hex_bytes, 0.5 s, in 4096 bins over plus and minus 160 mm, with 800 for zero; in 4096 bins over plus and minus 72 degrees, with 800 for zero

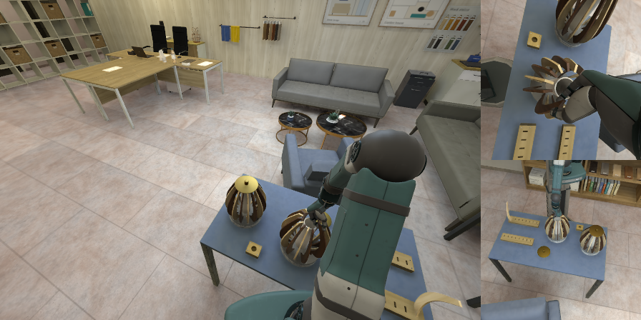R 339 733 399, 33 80 -50, -44 60 67, 3, tips 15 33 124, 15 62 125, 6 41 63. Base. Camera 1820, 0 66 75, 100 0 0

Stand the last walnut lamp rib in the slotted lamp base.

800822832800800800FFF800800800800800800800800800800800800
